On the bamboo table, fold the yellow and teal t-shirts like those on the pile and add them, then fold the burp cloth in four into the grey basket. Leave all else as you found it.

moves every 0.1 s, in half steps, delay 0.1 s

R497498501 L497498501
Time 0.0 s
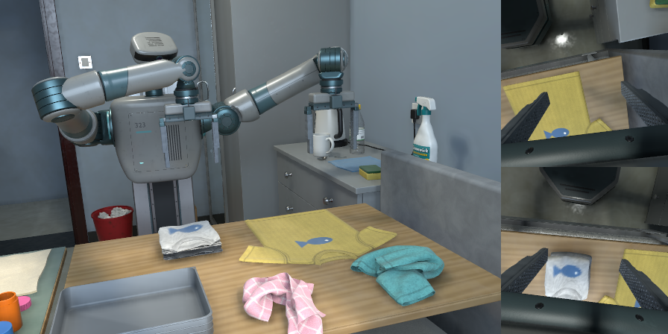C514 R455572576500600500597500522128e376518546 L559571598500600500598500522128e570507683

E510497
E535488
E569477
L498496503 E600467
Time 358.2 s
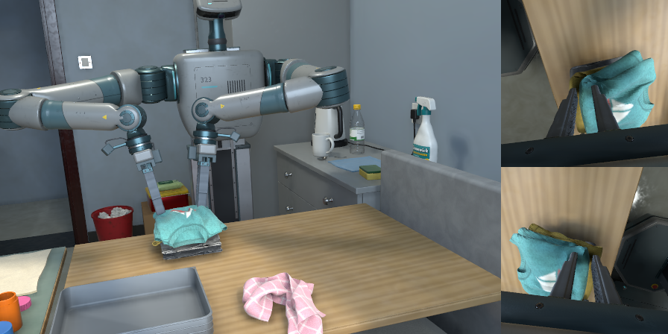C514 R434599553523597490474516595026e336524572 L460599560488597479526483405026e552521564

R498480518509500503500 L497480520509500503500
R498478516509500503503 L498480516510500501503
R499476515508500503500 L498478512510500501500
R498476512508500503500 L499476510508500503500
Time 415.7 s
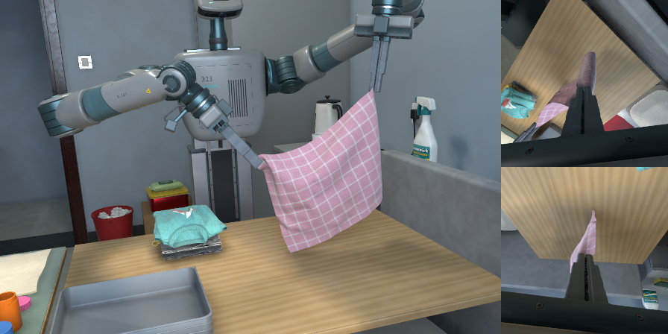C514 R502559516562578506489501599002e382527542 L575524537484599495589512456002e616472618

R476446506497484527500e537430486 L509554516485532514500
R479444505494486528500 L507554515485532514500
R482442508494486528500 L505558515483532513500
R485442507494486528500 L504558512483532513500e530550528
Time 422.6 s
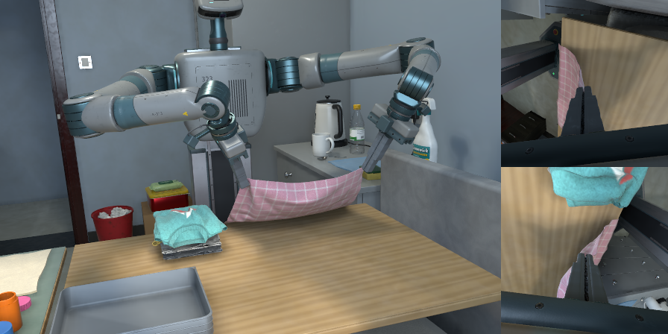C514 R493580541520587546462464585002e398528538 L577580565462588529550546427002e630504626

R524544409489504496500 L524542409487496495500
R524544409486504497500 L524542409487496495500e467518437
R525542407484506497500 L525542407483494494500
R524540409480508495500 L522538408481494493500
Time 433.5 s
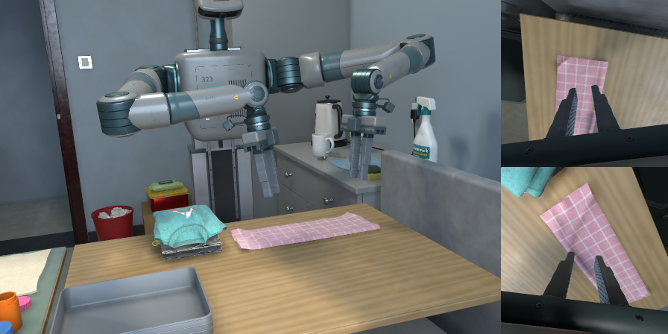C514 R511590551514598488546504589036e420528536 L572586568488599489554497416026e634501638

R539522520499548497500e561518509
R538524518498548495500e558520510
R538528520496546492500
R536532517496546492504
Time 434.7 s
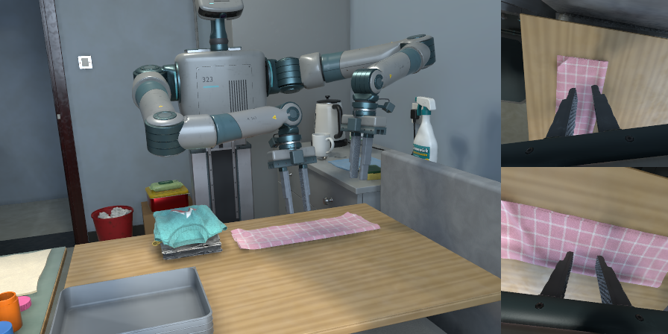C514 R529606558508597476594501533040e445543543 L572586568488599489554497416026e634501638

hold
hold
hold
R500504500
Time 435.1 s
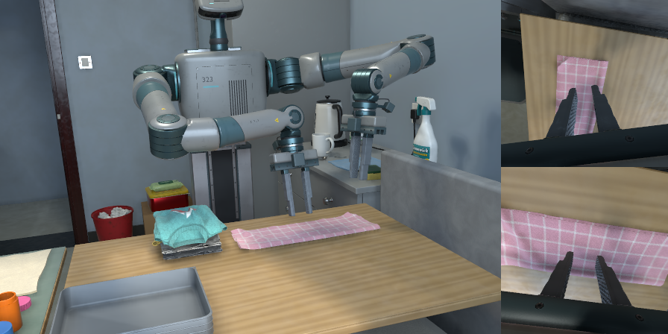C514 R530607559508597475596500529040e446545544 L571586568488599489554497416026e634501638

R500510500
R501518498
R503526499
R503530499
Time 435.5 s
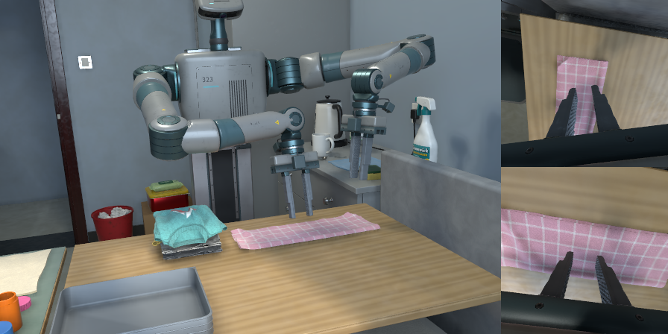C514 R530609559508597475596500529040e446546544 L572586568488599489554497416026e634501638

R501532498
R499528497
R499522497
R498514499
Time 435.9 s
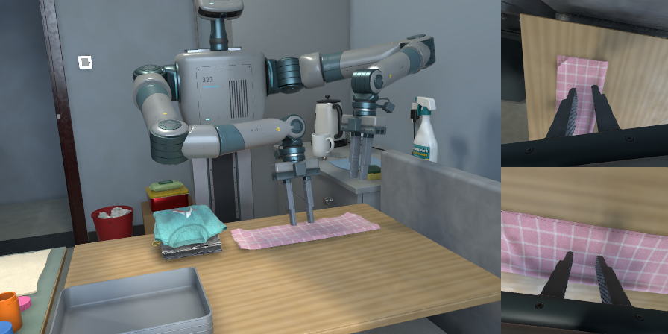C514 R531614558508597475596500529040e446549545 L572586568488599489554497416026e634501638

hold
hold
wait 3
R498502499
hold
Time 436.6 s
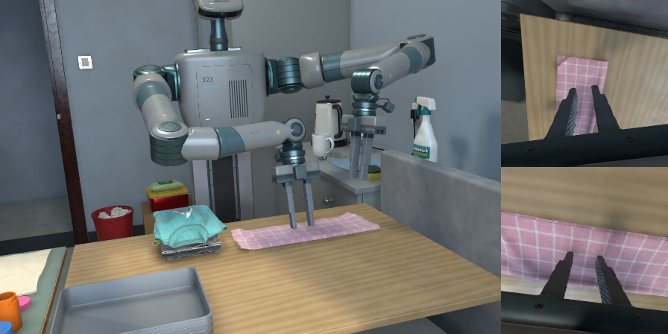C514 R531616558508597475596500529040e446550546 L572586568488599489554497416026e634501638

hold
R499500502
R499500502
R499502502
hold
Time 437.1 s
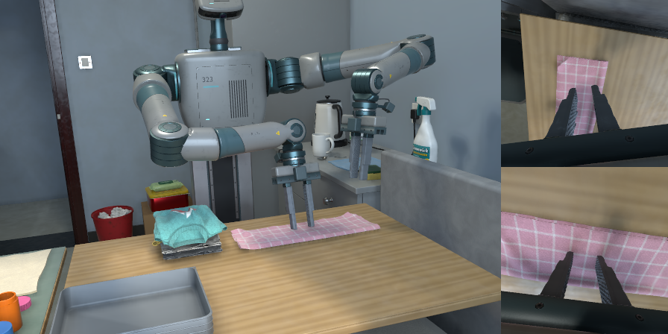C514 R531617558508597475596500529040e446550546 L572586568488599489554497416026e634501638

R497500501500500500497
R497500501
R497500501500500500496
R498502499
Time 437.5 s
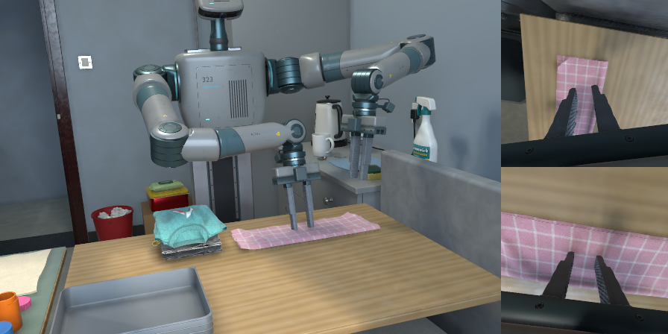C514 R531617558508597475596500529037e446550546 L572586568488599489554497416026e634501638

R498500499500500500496
R498500499
R497500501500500500496
R497502501
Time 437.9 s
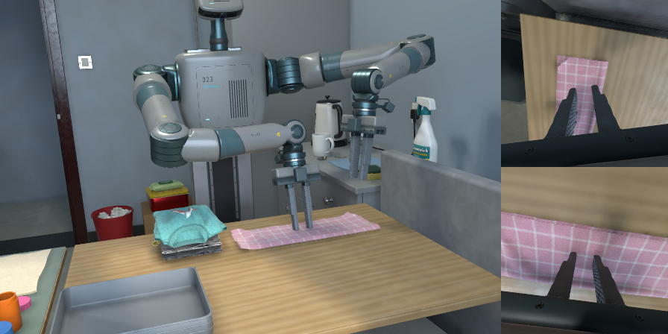C514 R531617557508597475596500529029e446551546 L572586568488599489554497416026e634501638

R497502501500500500494
hold
hold
R498502499
R498502499500500500497
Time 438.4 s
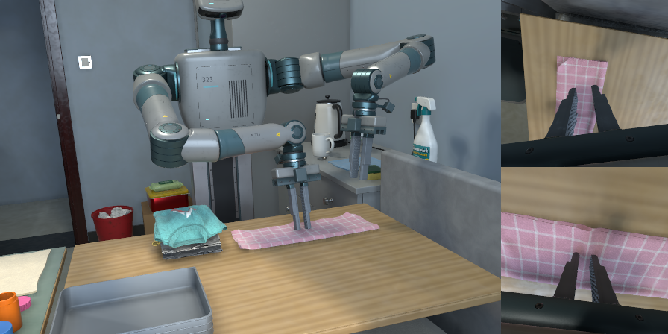C514 R531618557508597476596500529019e446551546 L572586568488599489554497416026e634501638

hold
hold
hold
R497504501500500500495
hold
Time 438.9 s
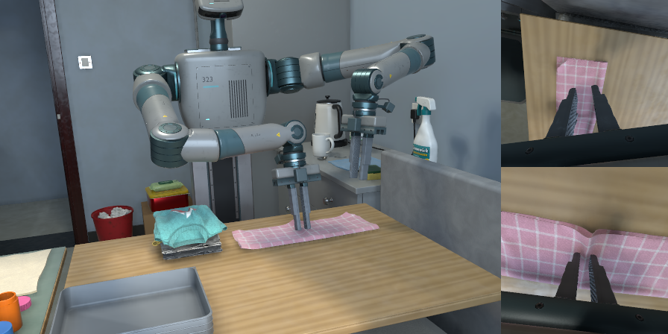C514 R531618557508597476596500529017e446551546 L572586568488599489554497416026e634501638

R497502501
hold
R497502501500500500497
R497504501500500500497
hold
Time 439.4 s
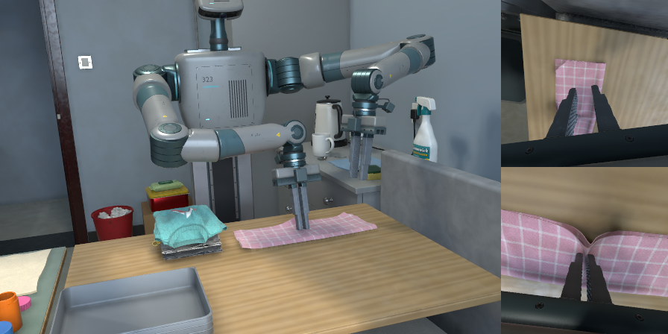C514 R531618557508597476596500529008e446551546 L572586568488599489554497416026e634501638

R497502501
R497502501500500500497
hold
R497504501500500500504
hold
R497502501500500500495
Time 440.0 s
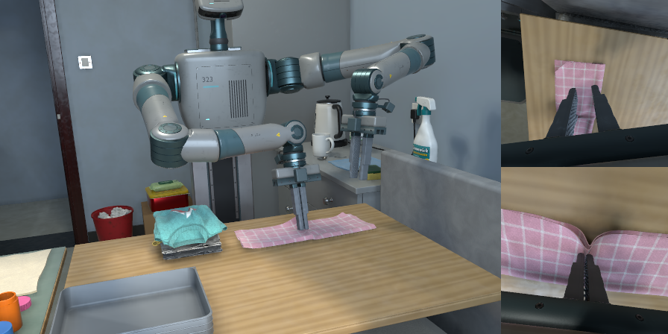C514 R531618557508597476596500529003e446551546 L572586568488599489554497416026e634501638

hold
R497504501
hold
hold
R497502501
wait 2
R497494503
R497484503
R497470503497500501500
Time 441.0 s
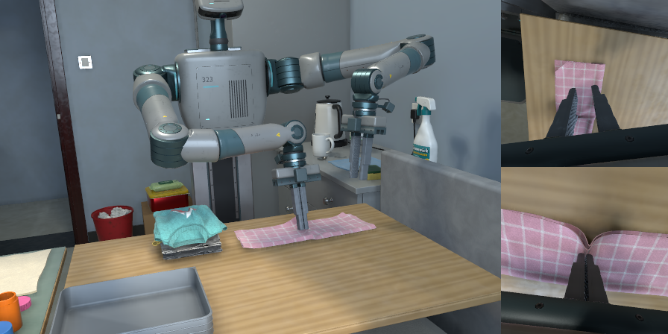C514 R531618557508597476596500529002e446551546 L572586568488599489554497416026e634501638

R497456503
R497450503
R497446503
R497446501
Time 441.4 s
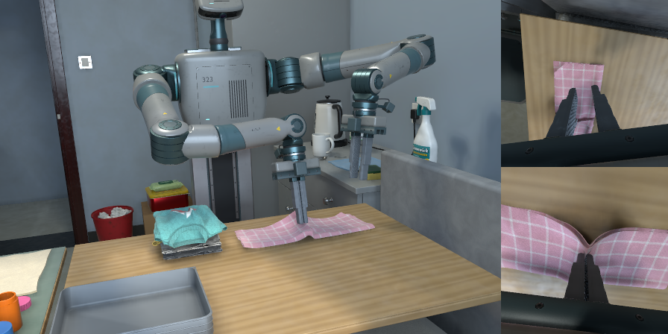C514 R531612558507596475596501529002e446548545 L572586568488599489554497416026e634501638

R499446502
R497454501
R499464504
R497476501
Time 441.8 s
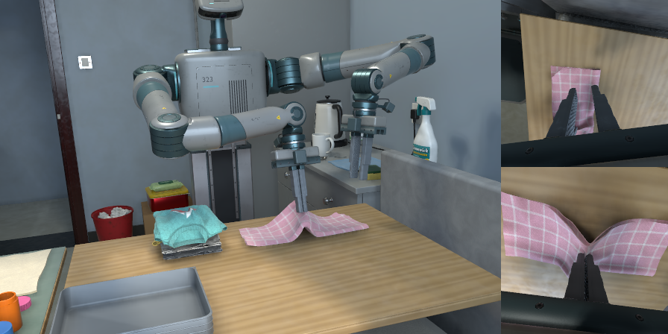C514 R531604558507596475596501529002e447544544 L572586568488599489554497416026e634501638

hold
hold
hold
hold
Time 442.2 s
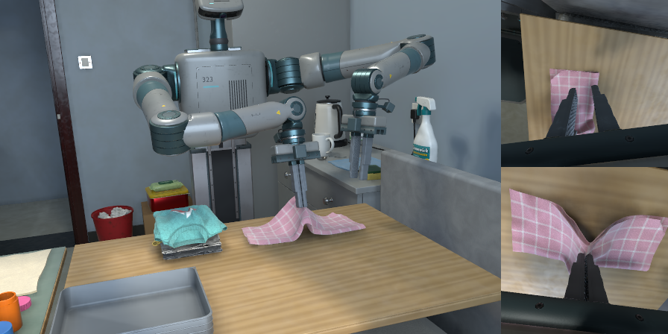C514 R531602558507596475596501529002e447542544 L572586568488599489554497416026e634501638

R497486501e501488498
R497472501e501480496
R499452502501500498500e503466492
R499438502
R499426502e504440489
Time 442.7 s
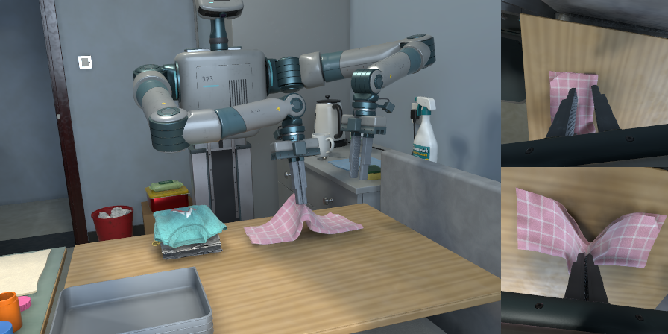C514 R531598558507597475596501529002e447540543 L572586568488599489554497416026e634501638

R497422501e502426488 L497496501
R497420501e500420487
R497420501e505432493
R498420499e504428495
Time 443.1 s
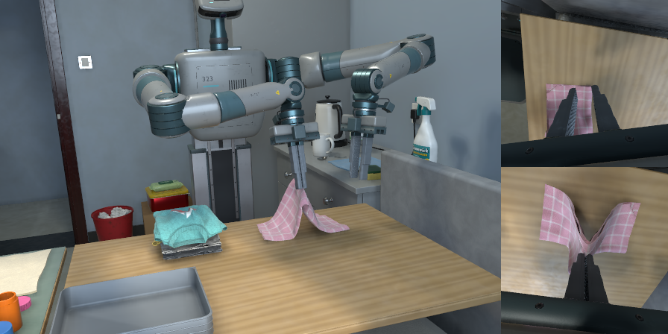C514 R531588557508596475596500529002e448529541 L572586568488599489554497416026e634501638

R499420497e500414494
R499420496e499420496
R500422494e498432499 Le499504497
R500424483e494444500
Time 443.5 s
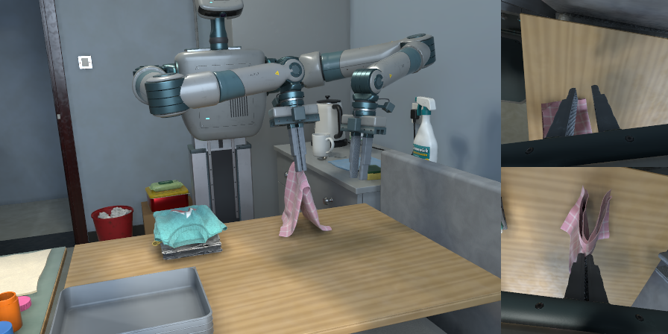C514 R531574557508596475596500529002e448517541 L571586568488599489554497416026e634501638

R499434468
R500442453
R499452442
R499462436
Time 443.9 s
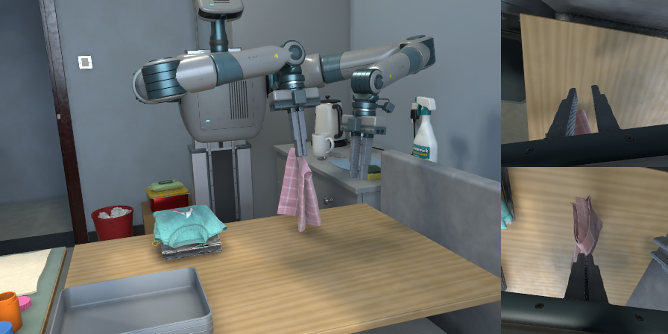C514 R531565554508597475596500529002e447509541 L572586568488599489554497416026e634502638

R497472431
R495478426
R493484425
R491488425
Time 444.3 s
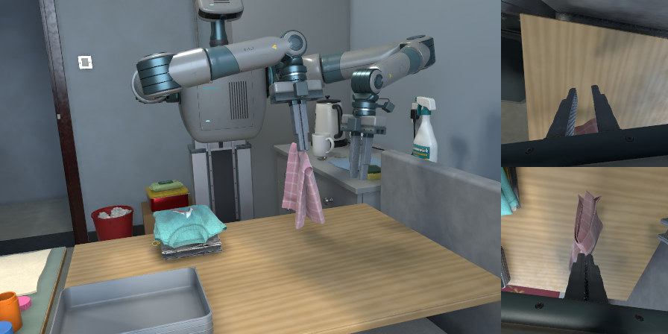C514 R532559543507597476596500529002e444506540 L571586568488599489554497416026e634502638

R488490426
R486492425
R483494424
R482494426e480498495
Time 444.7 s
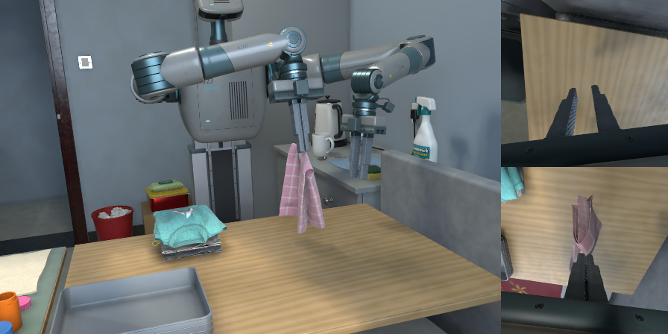C514 R530557530507597476596500529002e441506539 L571586568488599489554497416026e634502638

R480494425e482494496
R477494426
R477496428
R479498439
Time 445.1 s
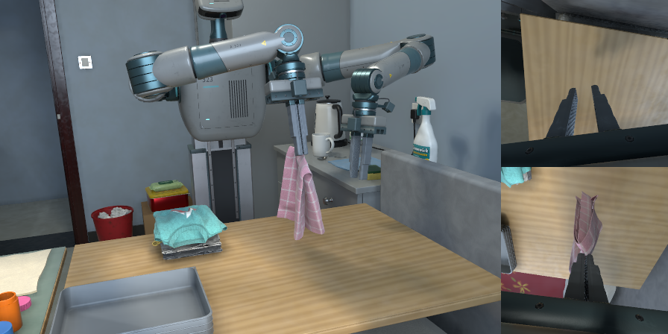C514 R528557519508597475596500529002e439505539 L572586568488599489554497416026e634501638

R483498453
R487498472
R492496487
hold
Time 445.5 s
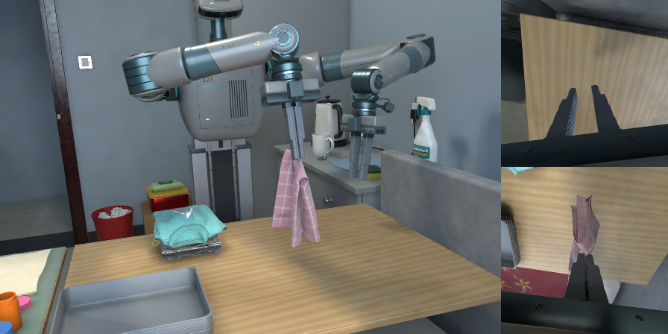C514 R525557509508597475596500529002e437505538 L571586568488599489554497416026e634501638

hold
hold
R497498501
hold
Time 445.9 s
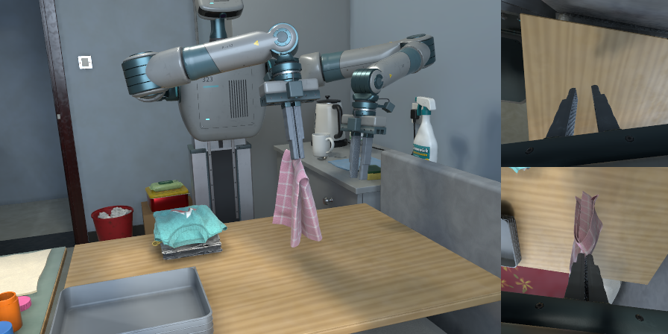C514 R525556508508597475596500529002e437505538 L572586568488599489554497416026e634501638

hold
hold
hold
hold
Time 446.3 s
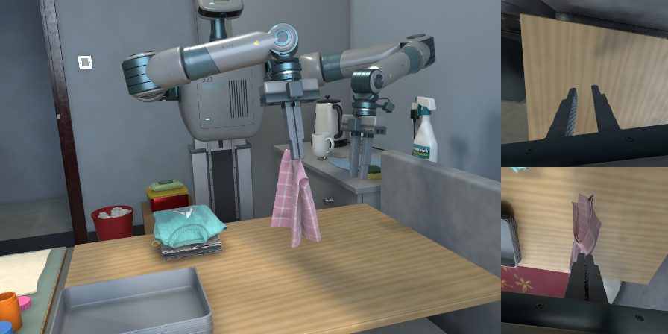C514 R525557508508597475596500529002e437505538 L571586568488599489554497416026e634501638

R497498501501500498500
hold
hold
hold
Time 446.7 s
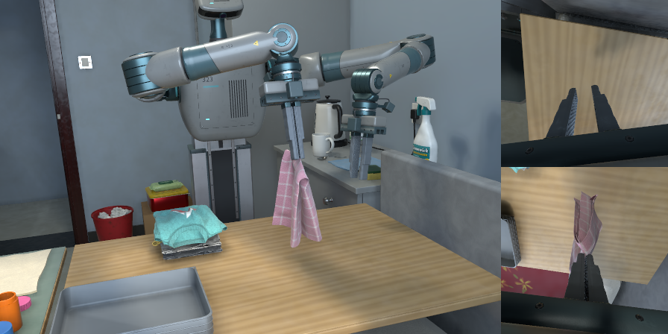C514 R525557508508597475596500529002e436506538 L572586568488599489554497416026e634501638

hold
hold
hold
hold
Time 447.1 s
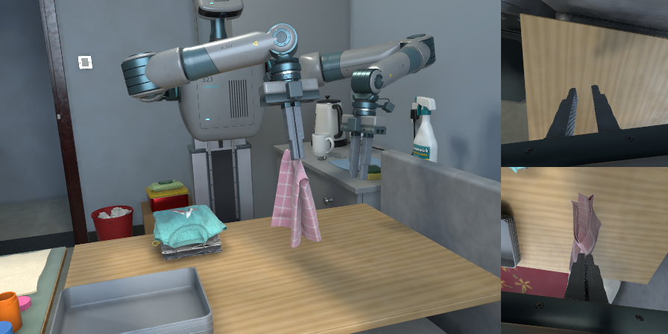C514 R525557508508597475596499529002e436506538 L571586568488599489554497416026e634501638

L487496500498494499500
L478494496494486500500
L464490489487476500500
L452488485482466502500
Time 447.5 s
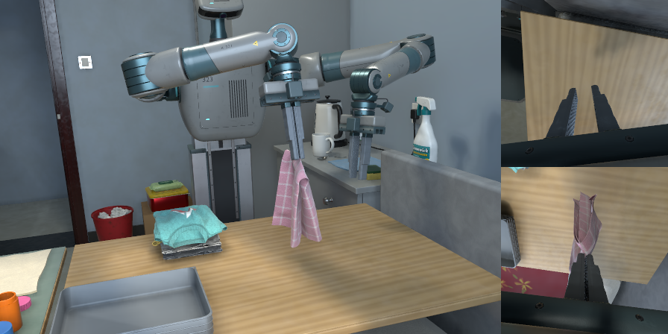C514 R525557508508597475596499529002e436506538 L570586568489599488556496418026e634501637

L443486480480462502500
L440488479480460503500
L440490477480460503500
L441492475480458503500
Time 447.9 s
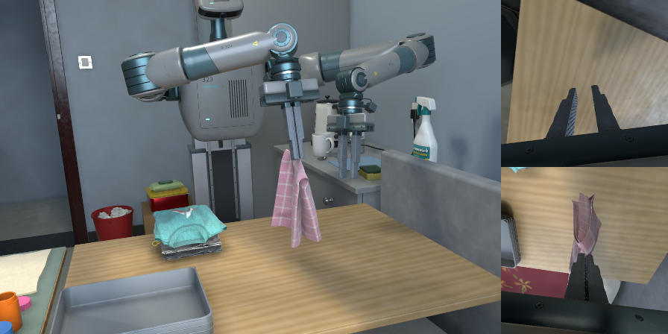C514 R525557508508597475596499529002e436506538 L564584565491597478569490429026e632500633

L442492473478458503500
L442494473478458503497e465500426
L442494471478458503500
L441494468477460505500
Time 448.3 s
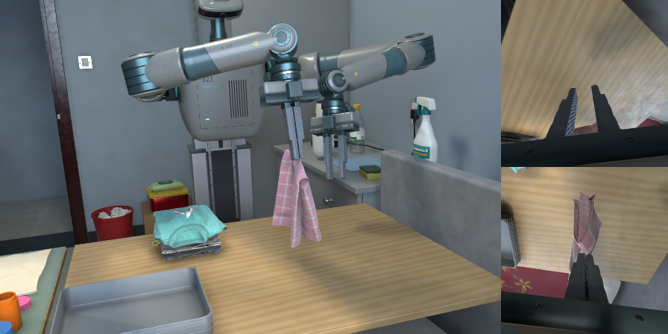C514 R525557508508597475596499529002e436506538 L554583560497593464585483450025e628501624

L441498468474462508500
L444500467473464511500
L444502465470466513500
L446502462467468514500
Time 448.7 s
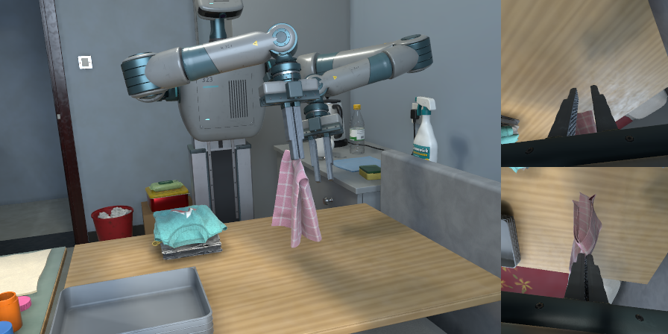C514 R525557508508597475596499529002e436506538 L546583556503589454593481469023e621503611

L444506461467468514500
L445508457467468514497e443556427
L446508455467468514500
L447510453467468514500
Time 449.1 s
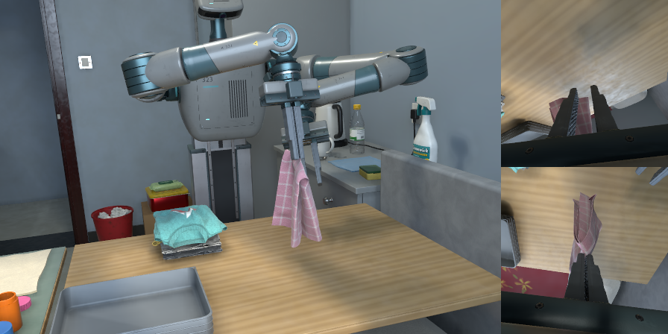C514 R525557508508597475596499529002e436506538 L538584549506580441598485490023e613511600

L447514453467468514500
L449514452469468515500
L455512459473474511500e433560449
L465510466478478509500
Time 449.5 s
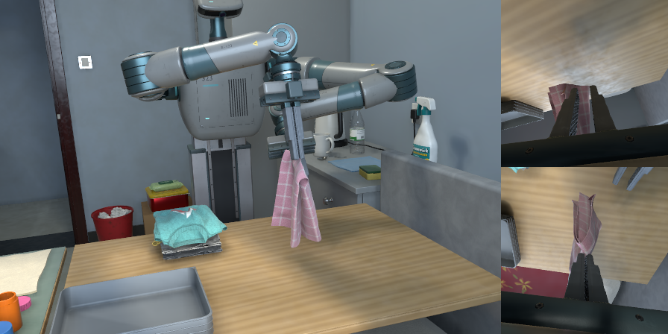C514 R525557508508597475596499529002e436505538 L530586542512570429599492510020e602522589

L477504481
hold
L494498498
hold
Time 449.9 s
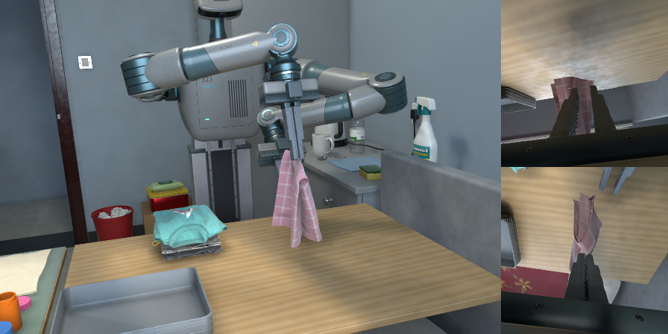C514 R525557508508597475596499529002e436506538 L525588536518562424598499522020e595528583

hold
hold
L494496500498498499500
L488494498498496499497
L480492495499492502500
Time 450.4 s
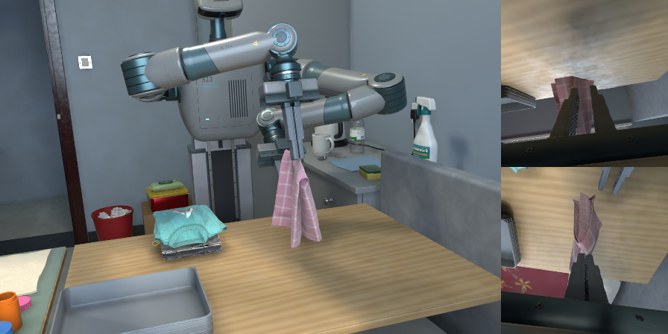C514 R525557508508597475596499529002e436506538 L524588536518562424598499522020e594528583

L474492491499490502500
L471492487499488502500
L472492484498486499500
L480494480498484499500
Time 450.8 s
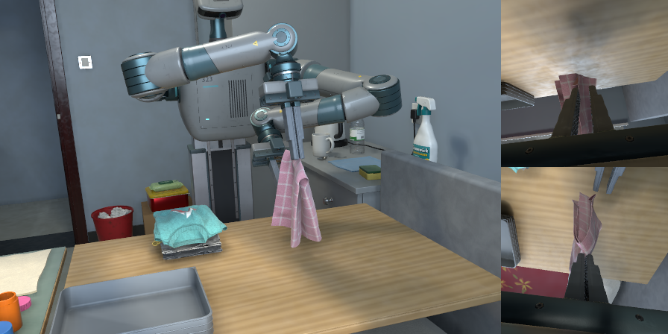C514 R525557508508597475596499529002e436506538 L521587534521562424596500527017e589529580

L487498476500486500500
L496502471500490500497e482498490
L504506470500494500500
L506506472
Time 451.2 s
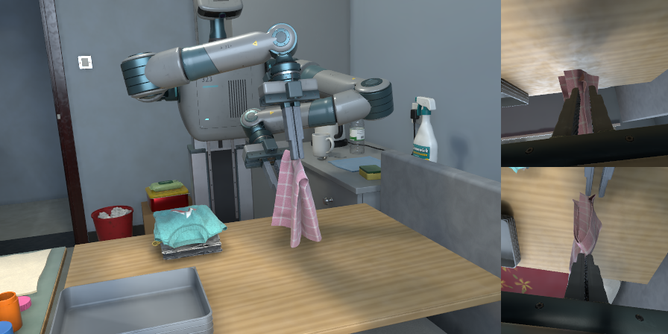C514 R525557508508597475596499529002e436506538 L519587530527562426594500534014e583531577

L505506480
L504502489
hold
hold
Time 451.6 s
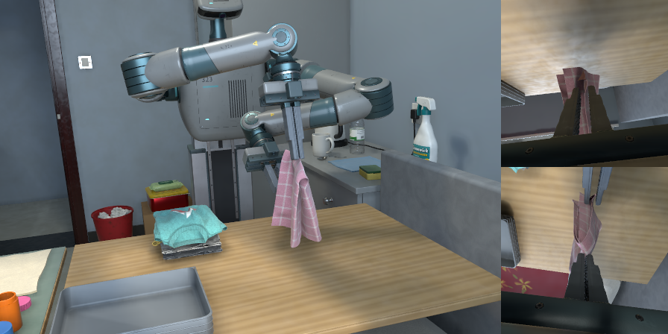C514 R525557508508597475596499529002e436506538 L520588527528561426594500535014e584530577

hold
hold
L500500500500500500497
L501502498
L503504499500500500497
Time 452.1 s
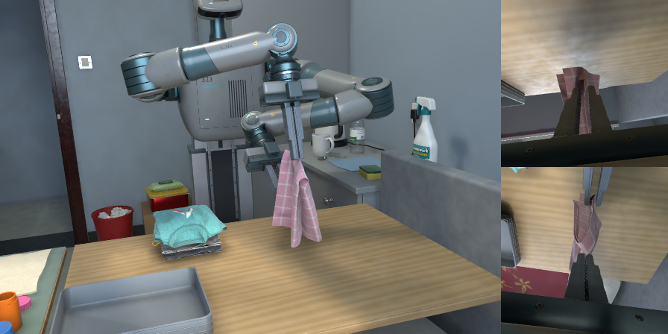C514 R525557508508597475596499529002e436506538 L520588526528561426594500535014e584530577

L503506499
L503508499500500500497
L502510501
L499512502500500500506
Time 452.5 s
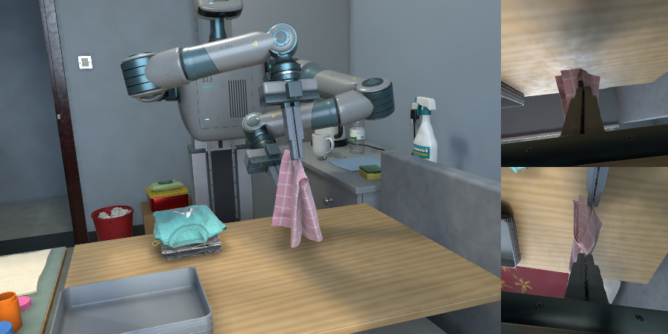C514 R525557508508597475596499529002e436506538 L521589526528562426594500535002e584531577

L499512504
L499512504
L498512506
L498512506
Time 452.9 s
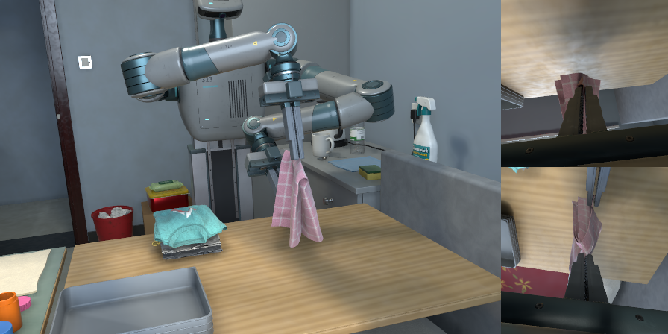C514 R525557508508597475596499529002e436506538 L521591526528562426594500535006e585533577

L498512506
L498512506
L498512506
L498512506e498502499
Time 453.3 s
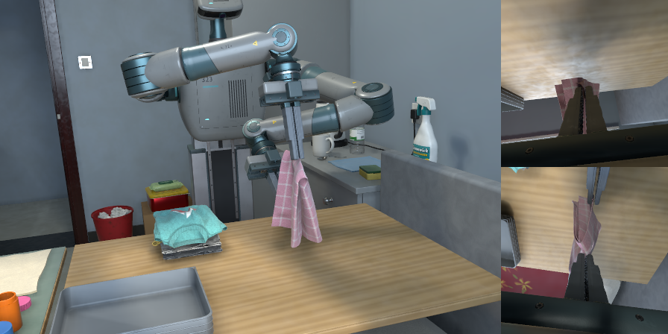C514 R525557508508597475596499529002e436506538 L521594526528562426594500535006e584534578

L498510506e498502499
L498508506
L497506503
L497504503
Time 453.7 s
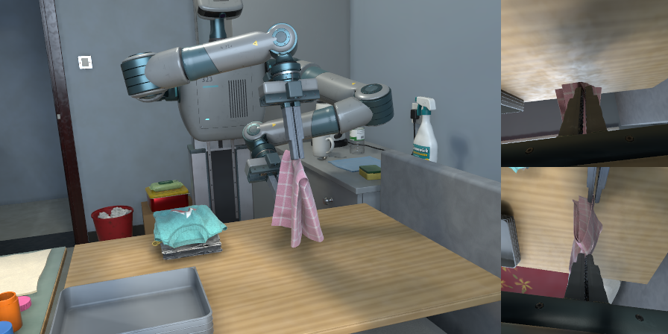C514 R525557508508597475596499529002e436506538 L521596527528562426594500535006e584535578

hold
hold
hold
L499498502
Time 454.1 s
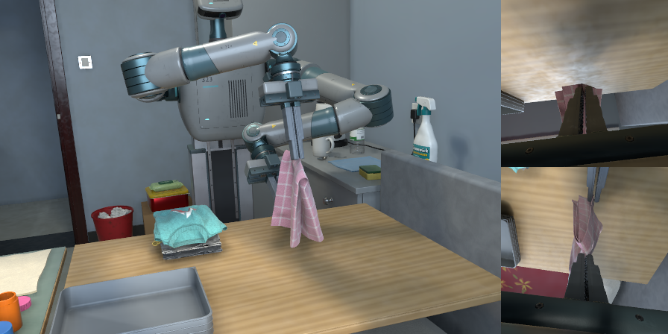C514 R525557508508597475596499529002e436506538 L520597527528562426594500535006e584536578

hold
L499502502
L499506502
L500508500
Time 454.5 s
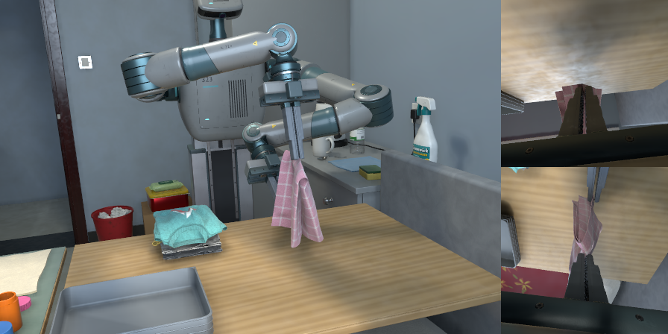C514 R525557508508597475596499529002e436506538 L520597527528562426594500535006e584536578

hold
hold
hold
L499500504498500499494
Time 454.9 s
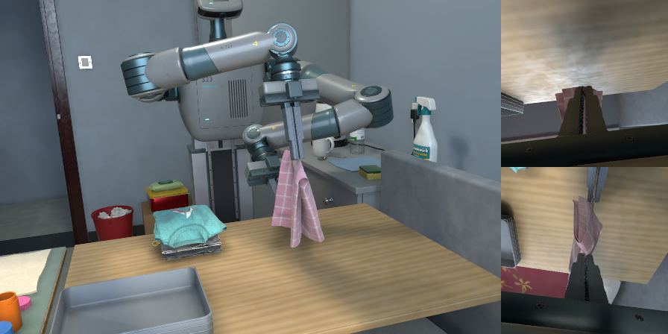C514 R525557508508597475596499529002e436506538 L520598527528562426594500535006e584536578

hold
hold
L497498501
hold
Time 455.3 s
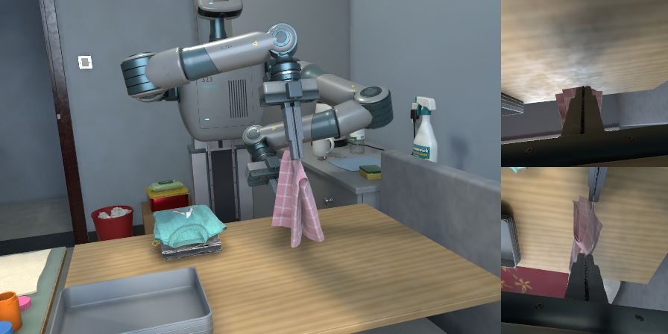C514 R525557508508597475596499529002e436506538 L521598527528561426594500535002e584537578

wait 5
L499498502501500498520
hold
hold
L499498502500500500500
